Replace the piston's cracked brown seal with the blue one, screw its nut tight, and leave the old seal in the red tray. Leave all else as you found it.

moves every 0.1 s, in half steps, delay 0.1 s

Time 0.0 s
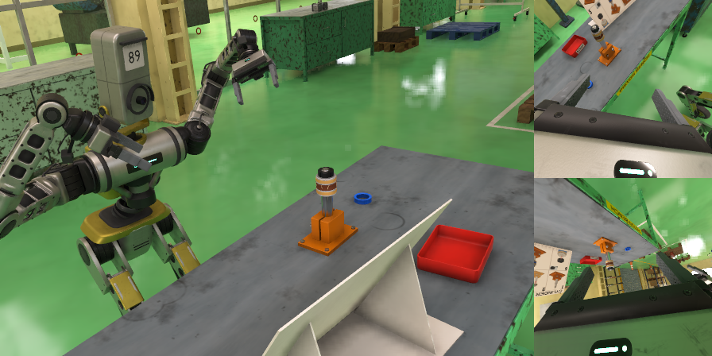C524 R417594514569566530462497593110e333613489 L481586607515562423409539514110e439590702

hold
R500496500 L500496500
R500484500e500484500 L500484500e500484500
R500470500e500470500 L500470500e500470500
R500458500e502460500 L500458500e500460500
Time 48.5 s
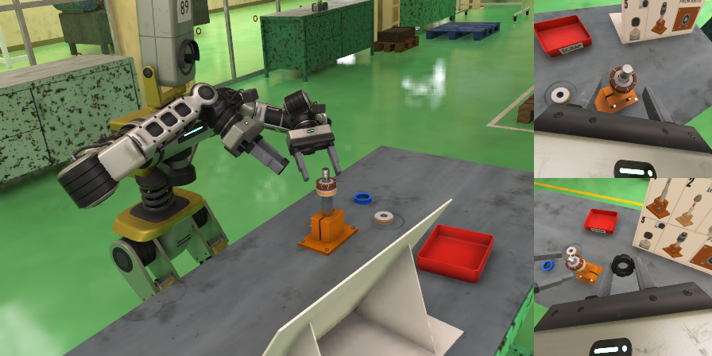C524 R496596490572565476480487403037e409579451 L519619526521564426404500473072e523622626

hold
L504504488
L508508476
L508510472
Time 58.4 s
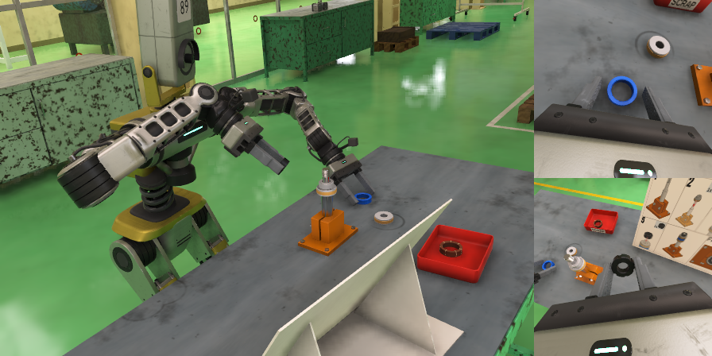C524 R496596490572565476480487403037e409579451 L552659569552567447429499430072e507610667

L500500500500500500460
L500500500500500500460
L500500500500500500460
L500500500500500500490
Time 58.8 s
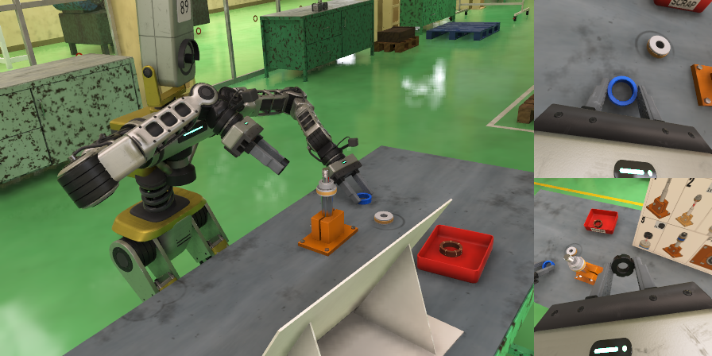C524 R496596490572565476480487403037e409579451 L552659569552567447429499430048e507610667

L500500500500500500490
L500500500500500500490
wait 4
L500472498500502500500
L496444492500504500500e504476502
L482424472500508500500
L470414452500514500500
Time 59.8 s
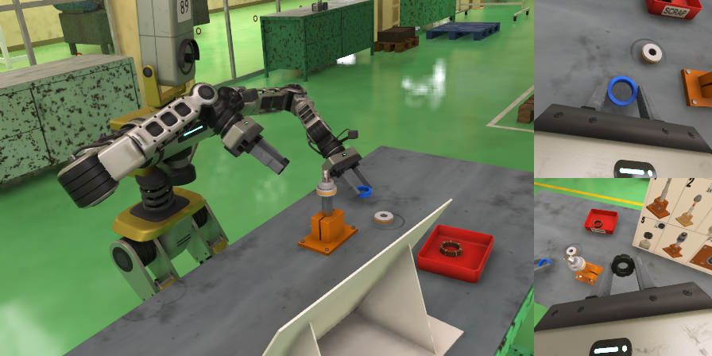C524 R496596490572565476480487403037e409579451 L551650567551567446427500431048e507607668

L464412442500520500500
L464414440500520500500
L462414438498520500500
L460414436498520500500
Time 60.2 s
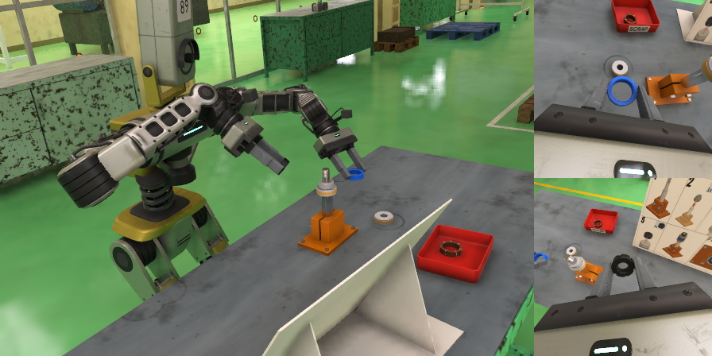C524 R496597490572565476480487403037e409579451 L542629553542566438417499444048e515608658

L460416436500520500500
L460418436500522500500e542482426
L458420434500522500500
L456426430500520500500
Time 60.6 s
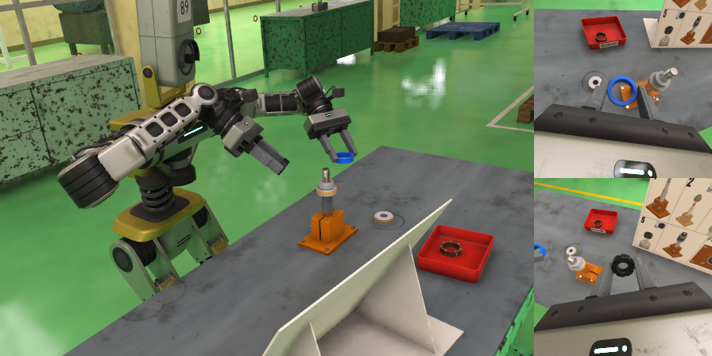C524 R496597490572565476480487403037e409579451 L534613541532567433410499456048e522606646

L452444424498522500500
L450470422498520500500
L460502438498516498500
L474526458500510498500
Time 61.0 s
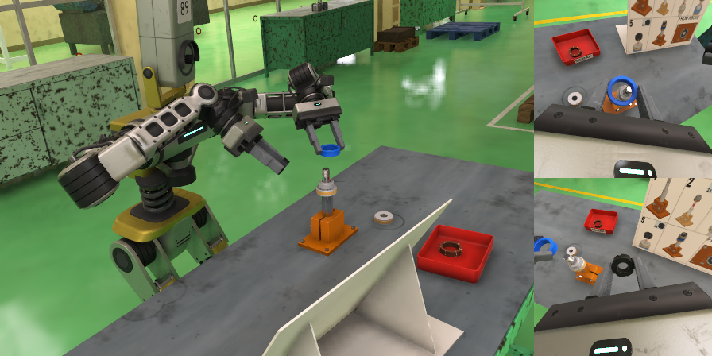C524 R496596490572565476480487403037e409579451 L523603524522566428404499470048e528602626

L488528480
L496518494
L498508500
hold
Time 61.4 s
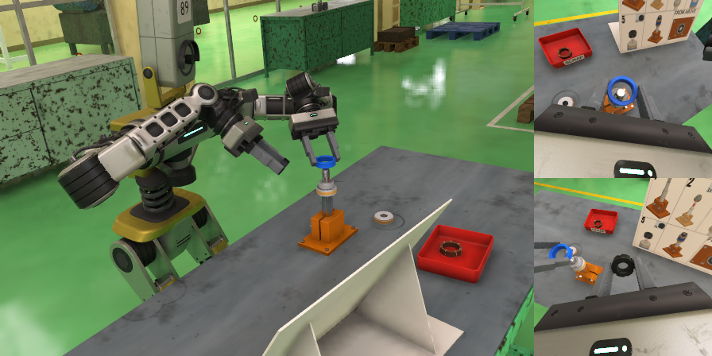C524 R496596490572565476480487403037e409579451 L521608520520566428404500473048e528605622

hold
hold
hold
L502500500
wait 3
L500522500
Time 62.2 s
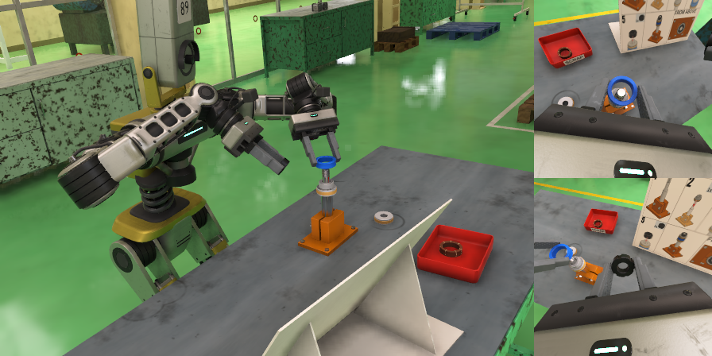C524 R496596490572565476480487403037e409579451 L521608520520566428404500473048e528605622

L500546500
L500548500
L500538500
L498528500
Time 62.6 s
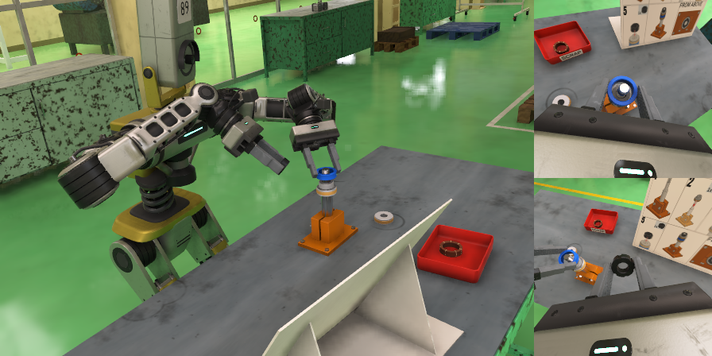C524 R496596490572565476480487403037e409579451 L521617520520566428404500473048e527609624

L498522500
L500520500
L500524502
L500516502
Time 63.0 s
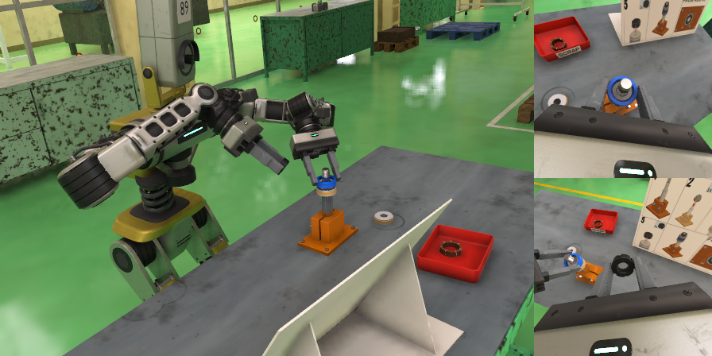C524 R496597490572565476480487403037e409579451 L521622520520566428404500473048e527612625

hold
hold
L500504502500500502524
hold
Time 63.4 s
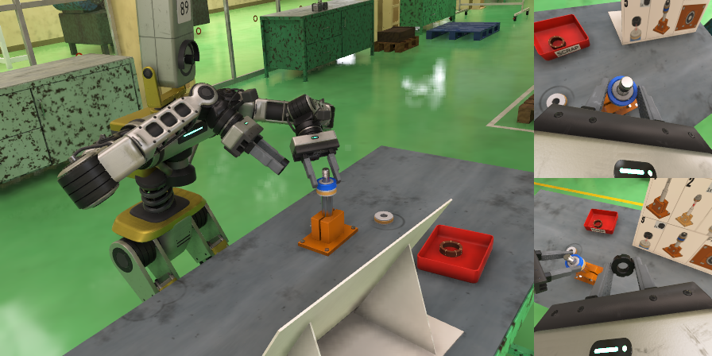C524 R496597490572565476480487403037e409579451 L521622520520566428404500473066e527612625

L502500500500500500500
L500498500
L498498504
L492496528
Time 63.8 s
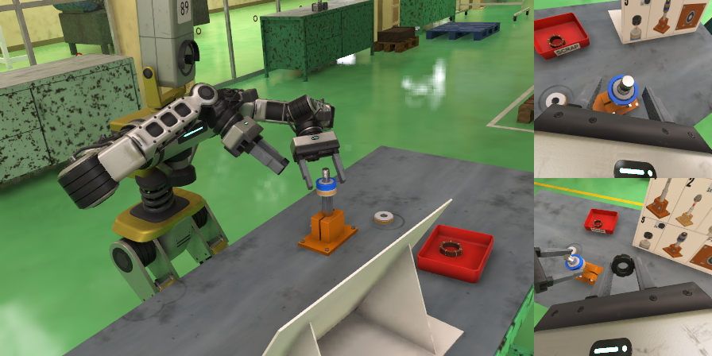C524 R496596490572565476480487403037e409579451 L521622521520566428404500473072e527612626

L488492556
L500480574500496500500e486480572
L520472576500492500500e482470580
L548494560500486500500
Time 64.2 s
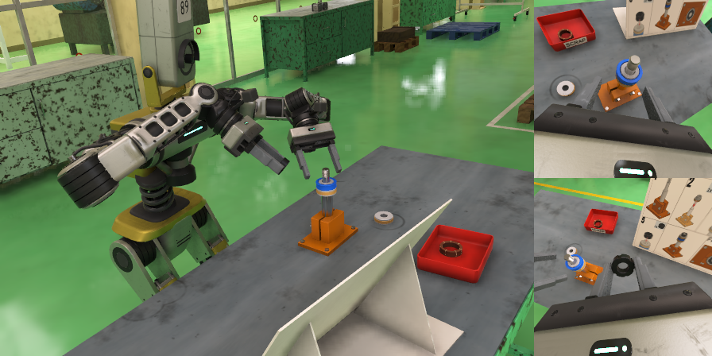C524 R496596490572565476480487403037e409579451 L521619533521566428404500471072e525610636

L572524540500482500500
L580548522500482500500
L576562512500484500500
L572570506500484500500
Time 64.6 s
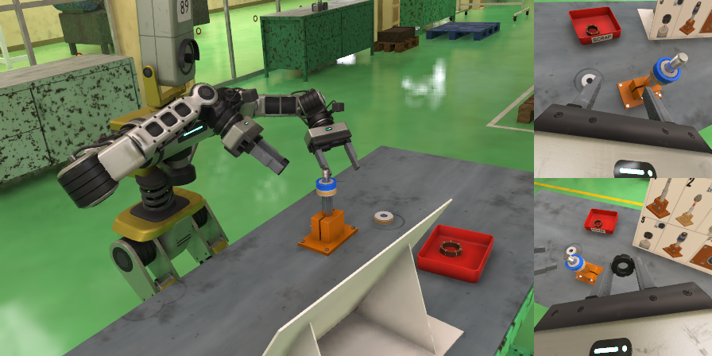C524 R496597490572565476480487403037e409579451 L536626541530566431409499460072e521609647

L570572504500484500500
L566572502500484500500
L562568500500486498500
L550558500500488498500
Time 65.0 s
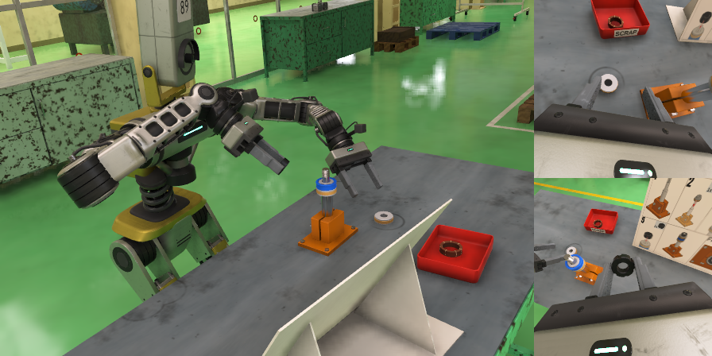C524 R496596490572565476480487403037e409579451 L551642542538566435414499449072e519615648

L536542500500492500500
L520522500500496500500
hold
hold
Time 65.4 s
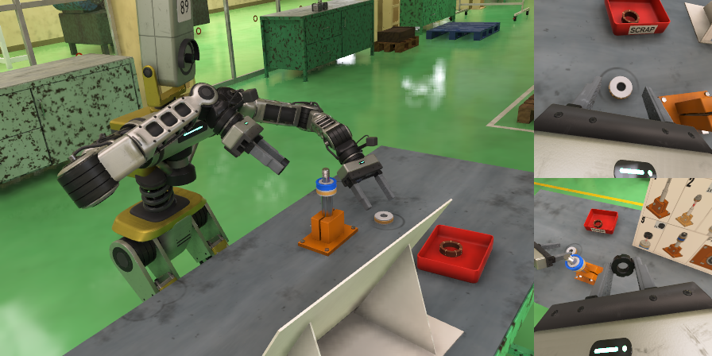C524 R496596490572565476480487403037e409579451 L558649542541566437416500445072e519619646

hold
hold
L508524486
L514544476
L512544480e502516482
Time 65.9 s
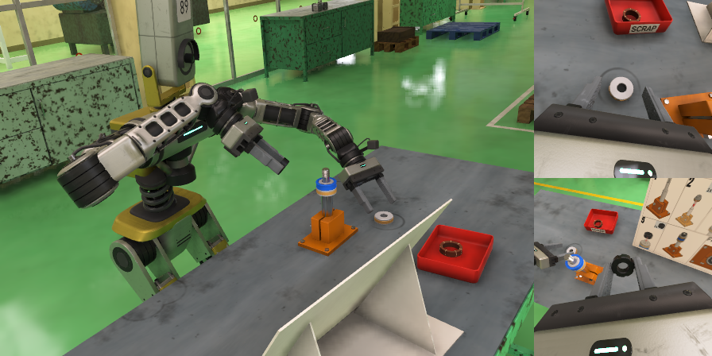C524 R496597490572565476480487403037e409579451 L559654539541566437416500445072e519621643

L506528490e502506490
L502514496
hold
hold
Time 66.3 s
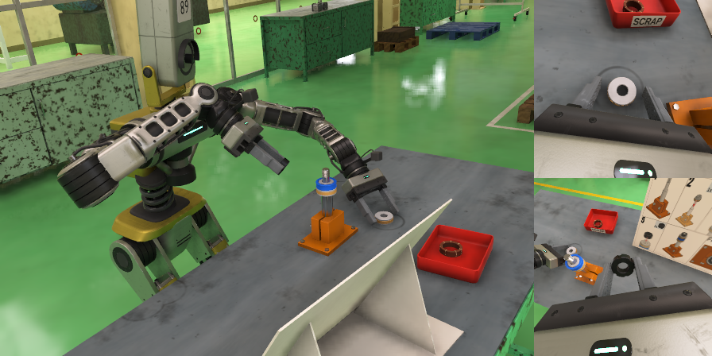C524 R496596490572565476480487403037e409579451 L560658538541566437417500445072e519622642

L498498500500500500460
L498500500500500500460
L500500500500500500460
L500500500500500500490
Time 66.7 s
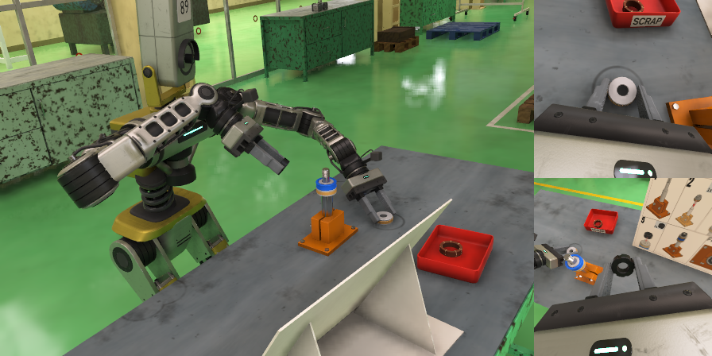C524 R496596490572565476480487403037e409579451 L560658537541566437417500445047e519622642

L500500500500500500490
L500500500500500500490
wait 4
L500476500
L496450500
L480426496498504500500
L462414494500510500500
